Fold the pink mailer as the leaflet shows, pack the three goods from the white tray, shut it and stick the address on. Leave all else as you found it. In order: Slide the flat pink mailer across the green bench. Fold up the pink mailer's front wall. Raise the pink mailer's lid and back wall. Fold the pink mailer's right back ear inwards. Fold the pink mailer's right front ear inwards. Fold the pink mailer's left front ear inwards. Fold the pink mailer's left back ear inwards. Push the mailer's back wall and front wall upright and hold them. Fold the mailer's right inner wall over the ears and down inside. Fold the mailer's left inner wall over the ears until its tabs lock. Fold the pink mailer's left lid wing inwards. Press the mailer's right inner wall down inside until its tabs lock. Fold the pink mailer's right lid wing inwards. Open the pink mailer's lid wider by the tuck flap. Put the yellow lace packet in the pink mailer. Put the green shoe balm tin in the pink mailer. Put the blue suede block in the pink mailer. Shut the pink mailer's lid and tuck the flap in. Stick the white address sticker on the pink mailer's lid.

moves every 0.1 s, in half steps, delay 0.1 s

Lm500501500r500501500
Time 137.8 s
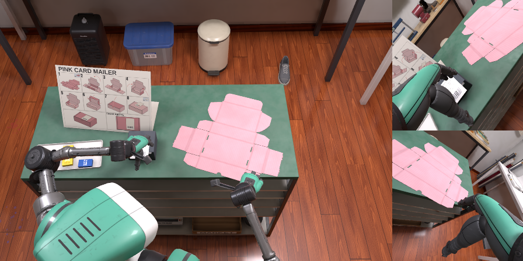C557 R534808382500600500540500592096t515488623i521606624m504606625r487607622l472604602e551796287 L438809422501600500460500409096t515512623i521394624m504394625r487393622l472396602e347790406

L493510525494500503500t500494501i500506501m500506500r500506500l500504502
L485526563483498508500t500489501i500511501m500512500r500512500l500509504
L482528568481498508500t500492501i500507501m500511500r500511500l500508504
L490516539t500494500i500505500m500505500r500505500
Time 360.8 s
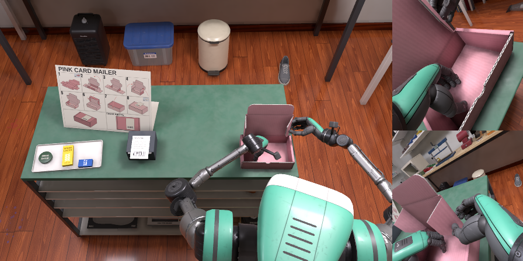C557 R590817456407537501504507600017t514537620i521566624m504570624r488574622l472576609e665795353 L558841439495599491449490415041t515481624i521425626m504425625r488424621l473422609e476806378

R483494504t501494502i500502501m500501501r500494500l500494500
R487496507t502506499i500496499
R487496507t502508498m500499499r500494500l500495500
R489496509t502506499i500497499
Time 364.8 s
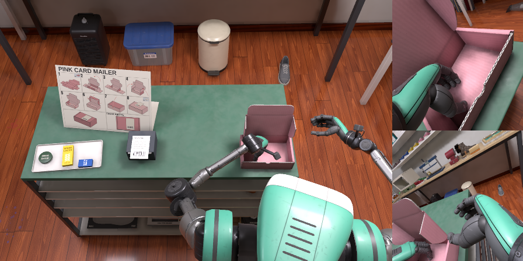C557 R613809454409538518519501598044t515517624i521575626m504576625r487577622l472579609e675789341 L557841439495599491449490415041t515481624i521425625m505425625r488424621l473422609e476805378

R507410495503500494500t501508499i500495499m500499500 Li500491502
R490418501503498490500t500501500i500499500m500498500
R466438512504498480500t501505499i500496499m500498499
R445456520505496470500t501511498i499494499m500496499
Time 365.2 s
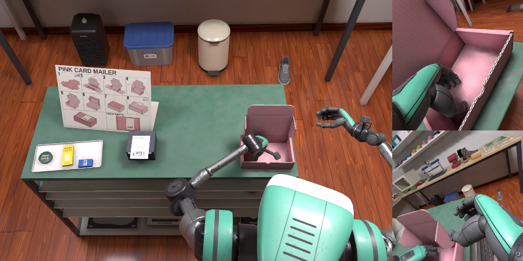C557 R613792453411542518519498598036t515522624i521571625m504573625r487573622l472575609e678782340 L557841439495599491449490415041t515481624i521425626m505425625r488424621l473422609e476805378

R431466524508496465500t500499500i500501500m500499500
R429468526510496463500m500500501e476472556
R426466528510496463500e469470561
R427466526510496463500 Li501491500
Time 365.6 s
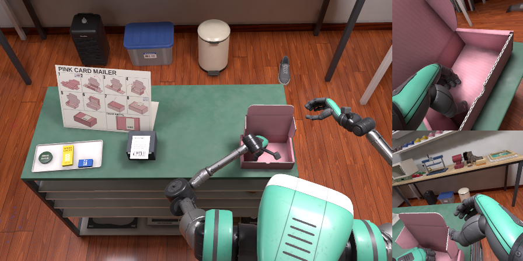C557 R600785457423561519514488598034t515523624i521571625m504572625r487573622l472575609e674777349 L558841439495600491448490415041t515481624i521425626m505425625r488424621l473422609e476805378

R427468526510496463500
R427468526510496465500
R425468526510496465500 Li501491501
R429470524510498467500
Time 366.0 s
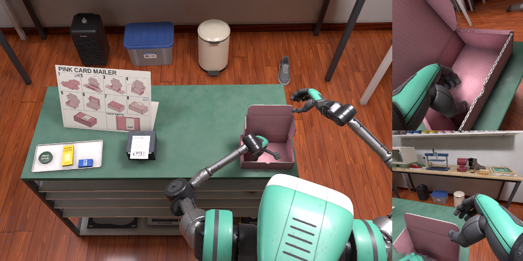C557 R585778462440577522507478597036t515521624i521572625m504572625r487573622l472575609e666771362 L557841439495599491449490415041t515481624i521425625m505425625r488424621l473422609e476805378

R454482517507498477500
hold
R502502504
hold
